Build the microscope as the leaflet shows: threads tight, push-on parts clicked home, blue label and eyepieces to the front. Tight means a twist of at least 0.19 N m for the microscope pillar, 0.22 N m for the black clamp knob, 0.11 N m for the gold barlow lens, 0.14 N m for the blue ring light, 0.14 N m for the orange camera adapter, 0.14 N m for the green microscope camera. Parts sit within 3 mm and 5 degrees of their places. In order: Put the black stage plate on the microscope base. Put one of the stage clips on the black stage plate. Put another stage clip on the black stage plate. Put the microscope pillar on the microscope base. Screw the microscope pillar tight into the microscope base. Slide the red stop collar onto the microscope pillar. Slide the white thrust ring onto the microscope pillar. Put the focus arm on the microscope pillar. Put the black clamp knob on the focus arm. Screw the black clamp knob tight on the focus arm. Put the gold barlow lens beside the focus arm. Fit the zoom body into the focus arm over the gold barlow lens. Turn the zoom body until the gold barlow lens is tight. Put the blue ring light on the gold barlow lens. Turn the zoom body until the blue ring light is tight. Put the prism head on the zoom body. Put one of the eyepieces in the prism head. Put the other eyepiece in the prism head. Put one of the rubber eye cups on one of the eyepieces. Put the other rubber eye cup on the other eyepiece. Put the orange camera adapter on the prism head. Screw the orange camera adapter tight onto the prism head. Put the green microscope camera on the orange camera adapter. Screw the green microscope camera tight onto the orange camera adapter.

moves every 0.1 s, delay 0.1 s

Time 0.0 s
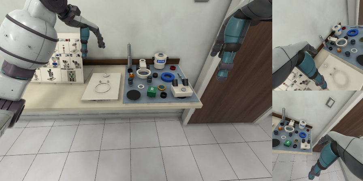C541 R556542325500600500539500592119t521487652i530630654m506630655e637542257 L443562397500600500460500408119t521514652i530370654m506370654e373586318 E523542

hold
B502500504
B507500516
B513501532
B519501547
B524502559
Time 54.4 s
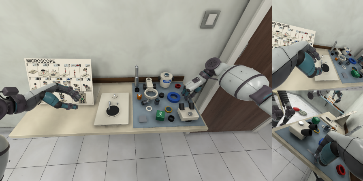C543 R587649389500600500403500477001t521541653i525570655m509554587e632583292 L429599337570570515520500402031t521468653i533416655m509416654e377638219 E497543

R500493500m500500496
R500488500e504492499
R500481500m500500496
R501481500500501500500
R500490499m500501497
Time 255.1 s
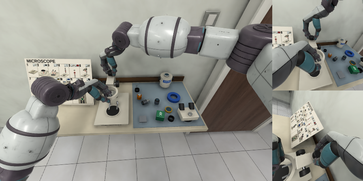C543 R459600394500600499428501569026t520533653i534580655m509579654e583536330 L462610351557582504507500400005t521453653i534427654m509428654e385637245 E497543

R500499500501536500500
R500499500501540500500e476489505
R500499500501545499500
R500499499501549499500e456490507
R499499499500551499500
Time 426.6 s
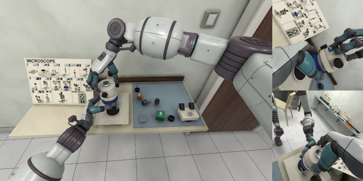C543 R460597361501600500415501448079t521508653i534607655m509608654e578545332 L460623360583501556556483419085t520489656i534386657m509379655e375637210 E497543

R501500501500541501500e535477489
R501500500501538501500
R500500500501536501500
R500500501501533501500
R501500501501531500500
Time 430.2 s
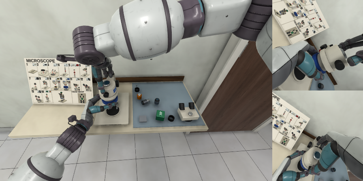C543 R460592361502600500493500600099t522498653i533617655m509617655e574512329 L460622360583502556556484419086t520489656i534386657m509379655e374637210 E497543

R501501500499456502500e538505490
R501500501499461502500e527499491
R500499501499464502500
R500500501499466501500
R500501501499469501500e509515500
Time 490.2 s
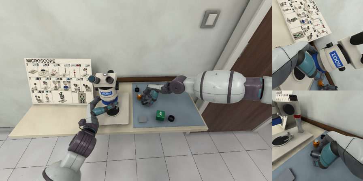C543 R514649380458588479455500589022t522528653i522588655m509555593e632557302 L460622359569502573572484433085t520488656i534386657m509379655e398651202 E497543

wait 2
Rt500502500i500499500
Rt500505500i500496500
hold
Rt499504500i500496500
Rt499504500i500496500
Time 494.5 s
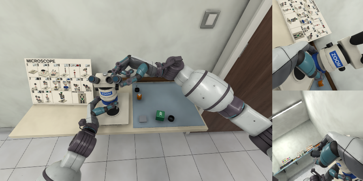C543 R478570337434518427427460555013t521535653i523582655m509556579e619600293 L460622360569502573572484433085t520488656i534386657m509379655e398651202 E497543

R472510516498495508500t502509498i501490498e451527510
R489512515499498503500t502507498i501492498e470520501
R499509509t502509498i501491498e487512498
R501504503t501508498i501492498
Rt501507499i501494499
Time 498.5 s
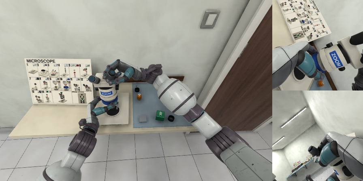C543 R468578348441505419428452550004t524541652i524575653m509556579e587620297 L460622360568502573572484433085t520488656i533385657m509379655e399651203 E497543

Lt502521496i500492497
L499501500t500506499i500497499
Lt500498501i500500501
L499501500i500502501
L498500499
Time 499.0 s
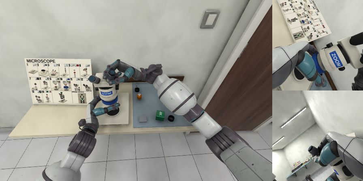C543 R468578348441505420428452550004t524541653i524574654m509556579e587620297 L460622359569502573572484433109t522508653i534377654m509379655e398651202 E497543

L492500492
L485500485
L482500482
L482500482
L483500483
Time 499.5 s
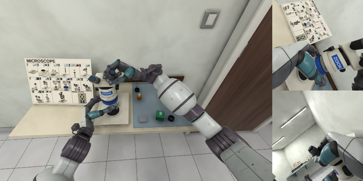C543 R468578348441505420428453550003t523541652i524574654m509556579e587620297 L455622354569502573572484433106t522506654i533379655m509379655e394648195 E497543

L485500484
Rt498513496i502489497 L490500490
L495500496
hold
hold
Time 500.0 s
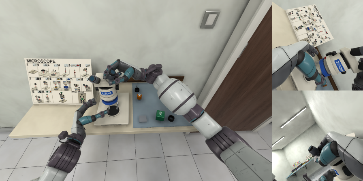C543 R468578348441505420428453550003t523541652i524574654m509556579e587620297 L448621347569502573572484433106t522505654i533379655m509379655e390644187 E497543

hold
hold
L500501501
hold
L500501501
L500501501
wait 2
Le505502498
Le518507495
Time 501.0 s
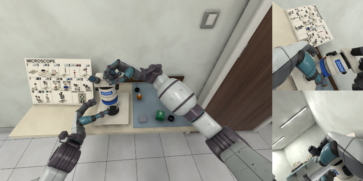C543 R468578348441505420428453550003t523541652i525574654m509556579e587620297 L448622347569502573572484432106t522505654i533379655m509379655e390644187 E497543

Le528512492
Le532513492
Le532512493
Le533511494
Le533510495
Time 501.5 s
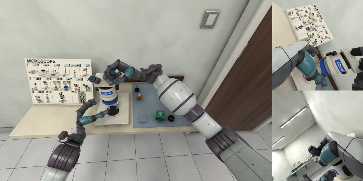C543 R468578348441505420428453550003t523541652i525574654m509556579e587620297 L448622347569502573572484432106t522505654i533379655m509379655e403650184 E497543

L501501500e534510496
Le534509497
L498499500500502501500t500498500i500502500m500503500e519505499
L493493497499507504500t500495500i500505500m500506500e475493502
L489489494499511507500t499492500i500508500m500509500e432479505
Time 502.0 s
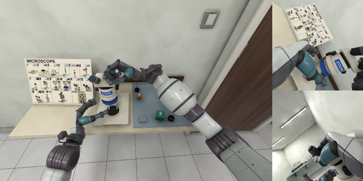C543 R468578348441505420428453550003t523542652i525574654m509556579e587620297 L448621347570502571570484431103t522504654i533381655m509381655e418654182 E497543

L486487493500514509500t499490500i500510500m500510500e415469508
L485486493500516509500t500490500i500511500m500511500e417462510
L486484493499517510500t500491500i500511500m500511500e421456512
L486484493499517510500t500491500i500510500m500511500e424449513
L486484493499517510500t500491500i500510500m500511500e428444515
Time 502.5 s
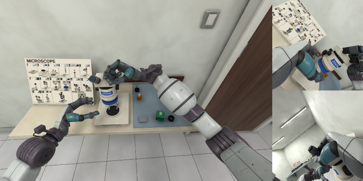C543 R468578348441505420428453550003t523542652i525573654m509556579e587620297 L442614341585517549551494414072t521490654i533397655m509397655e380638186 E497543

L486484493499516510500t500492500i500510500m500505500e434440516
L488485494500515509500t500491500i500505500m500505500e443441516
L490486495500514508500t500502500i500501500m500501500e448436517
L490486495500514508500t500496499i500504499m500506499e452432519
L490484495500515509500t500499500i500502500m500502500e463440519
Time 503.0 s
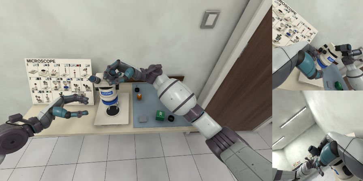C543 R468578348441505420428453550003t523542652i525573654m509556579e587620297 L436607336592532524526500403054t521481654i533407655m509406655e348608194 E497543

L491483495500516510500t500495500e478461517
L493480495501516510500t500496500i500502500m500501500e489479516
L494481495501516510500t501489498i500505499m500505499
L495480495502516510500t500499500i500499500m501500500
L497479496503516510500m500498500
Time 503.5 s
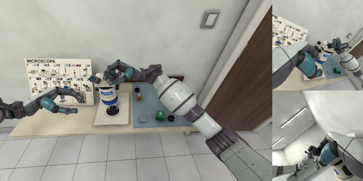C543 R468578348441505420428453550002t523542652i525573654m509556579e587620297 L432598332587549499497504400039t522472653i533412654m509412654e336588203 E497543

Rt500513496i501491497 L499478497503516511500
L500477497503516511500i500499500
L502477498504515510500
L504477498505515510500
L506475499505515510500
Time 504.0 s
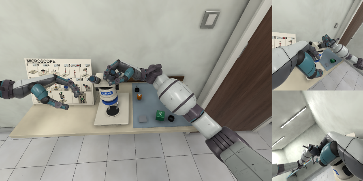C543 R468578348441505420428453550002t523542652i524573654m509556579e587620297 L431587329573566480467508406046t521475654i533409655m509409654e333581215 E497543

L507474499506515510500
L509474500506514510500
L510474500507514510500
L510473500507514510500
L510474500507515510500
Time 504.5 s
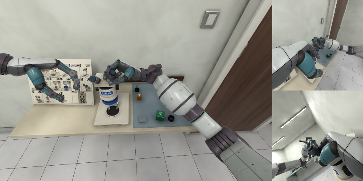C543 R468578348441505420428453550002t523542652i524573654m509556579e587620297 L435573328552581472442510419046t521475654i533409655m509409654e335580234 E497543

L510475500506515510500
L511476500506514510500
L512478500506514509500
L513480501506515509500
L514483503506516509500
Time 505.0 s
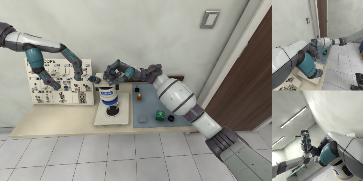C543 R468578348441505420428453550002t523542652i524573654m509556579e587620297 L440561327528592472421506439046t521475654i533408655m509409654e342579257 E497543

L515485504506516509500
L517488504505515509500
L518490505505516509500
L518491506505516509500e522486536
L518493506505516508500e516476529
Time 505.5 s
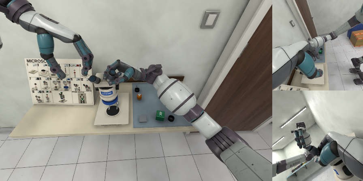C543 R468578348441505419428453550002t523542652i524573654m509556579e587620297 L448554330504597477406496466046t521475654i533409655m509409654e354574279 E497543

L519495506505516508500e510467523
L520497507504516508500e512468523
L521499508504516508500e515471523
L522501510504516508500e516470522
L522502510504516507500e516469520
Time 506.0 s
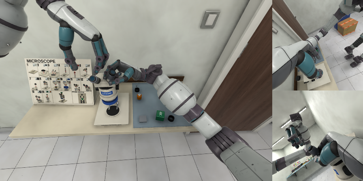C543 R468578348441505419428453550002t523542652i524573654m509556579e587620297 L458552333483598487402482495046t521475654i533408655m509409654e362559293 E497543

L521503509504517507500e517472519
L521502509504517508500e519469519
L522502509504516508500e519465517
L522502509504516507500e520470516
L521503508504516507500e520471514
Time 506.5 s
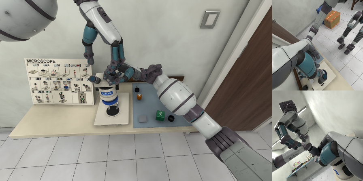C543 R468578348441505419428453550002t523542652i524573654m509556579e587620297 L469553339466594502408467523046t521475654i533408655m509409654e372542304 E497543

L521503508504516507500e524472515
L521503509504516507500e525472514
L519507509503516507500e522474511
L512509509503513506500e515476506
L501515507502507503500e503486500
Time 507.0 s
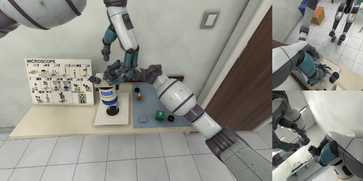C543 R468579349441505420428453550002t523542652i524573654m509556579e587620297 L479556344457588519425453546046t521475654i533408655m509409654e384527311 E497543

L494515505501502501500e496498497
L495508503
hold
R501501502 L500501501
hold
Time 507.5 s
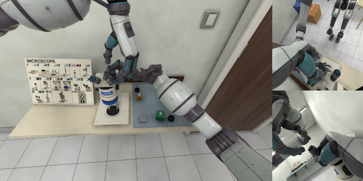C543 R468578348441505420428453550002t523542652i524574654m509556579e587620297 L478560346456587522427451548046t521475654i533408655m509409654e384524311 E497543

hold
L497507502500501499500
L494513504
L492515505
L494512504
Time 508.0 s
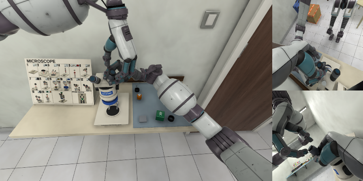C543 R468578348441505420428453550002t523542652i524573654m509556579e587620297 L476563347457587522427452549046t521475654i533408655m509409654e383526310 E497543

L495511504
L495511504
L495509503
L497506502
L499503501
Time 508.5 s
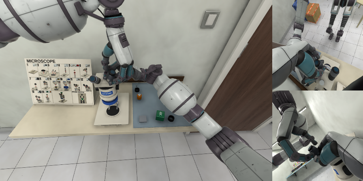C543 R468578348441505420428453550002t523542652i524573654m509556579e588620297 L473569348457587522427452549046t521475654i533409655m509409654e381530309 E497543

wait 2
Lt500497500i500502500m500501500
Lt500494500i500505500m500504500
Lt500494500
Lt500495500i500505500m500504500
Lt500495500i500505500m500504500
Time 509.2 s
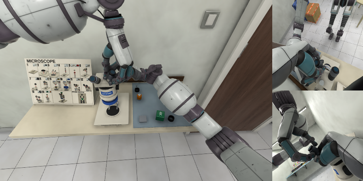C543 R468578348441505420428453550002t523542652i524573654m509556579e588620297 L473569348457587523427452549036t521470654i533413655m509412654e380530309 E497543

Lt500495500i500505500m500504501
Lt500495500i500505500m500504501
Lt500496500i500505500m500505500
Lt500500499i500500499m500506500
Li500499499m500506499
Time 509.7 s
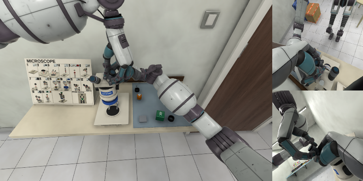C543 R468578348441505420428453550002t523542652i524574654m509556579e588620297 L473569348457587523427452549026t522465654i534419655m509419655e380530309 E497543

Lt500494499i500504499m500501499
Lt501487497i499507499m500503498
Lt501484497i499508499m500505498
Rt501509497i501493498 Lt501486497m500506498
Rt500503499i500498499
Rt500499500i500501500 Li499508498
hold
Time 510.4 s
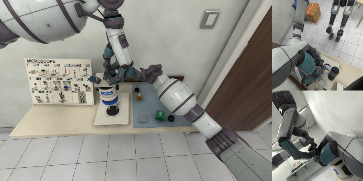C543 R468578348441505420428453550003t523541652i524574654m509556579e588620297 L473569348457587522427452549023t522463653i534419655m509420655e380530309 E497543

Ri500501500
Rt499500500i500501500
Rt500498500i500503500
R500500500t499492500i499508500m500498503
R500500500t498487500i498512501m500498508
Ri498510500m500499510 Lt501486496
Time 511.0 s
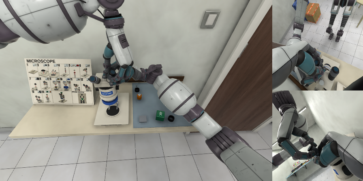C543 R468578349441505420428453550013t523535653i524581654m509555580e587620297 L473569348457587522427452549023t522463653i534419655m509420655e380530309 E497543

Ri499506500m500500508 Lt501484496i498509498m500507497
Rm500501507
Rm499500506 Lt502483495i498510497m499508497
Ri500501501m499501505 Lt502482495
R498500498m499501506
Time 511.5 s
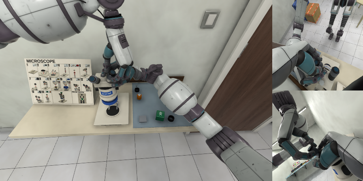C543 R469578349440505420428453551025t521526653i522589654m509553590e588620297 L473569348457587522427452549022t522463653i534420655m509420655e380530309 E497543

Rm500502506 Li499510497
Rm500502506
Rm500502505
R498501499
R500501501
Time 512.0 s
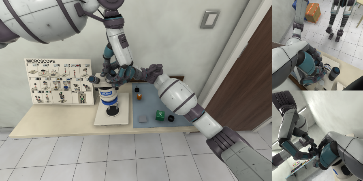C543 R469578349440505420428453551026t521526653i522591655m509554593e588620297 L473569348457587522427452549022t522463653i534420655m508421654e380530309 E497543

R501500503
R502500505
R504499506m500501500
R509499511m500500498
R513498516m500499497
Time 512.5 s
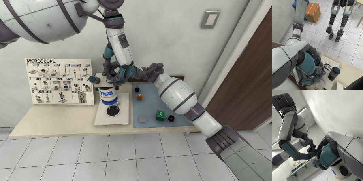C543 R471578351441505420428453550027t521526653i522590655m508556596e588619298 L473569348457587522427452549022t522463653i534420655m508421654e380530309 E497543

R515498519
R514498519m500499498e502490508
R514498518e502490508
R513498517e501492507
R508499511e500495505
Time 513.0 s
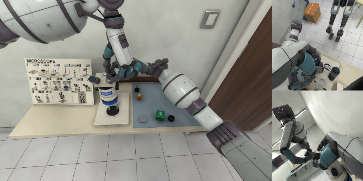C543 R478577361441505420428453550026t521526653i522590655m509554593e588615301 L473569348457587522427452549022t522463653i534420655m508421654e380530309 E497543

R503500505
hold
hold
hold
R500500500 L500499499501501499500
L500497497502502499500e496497497
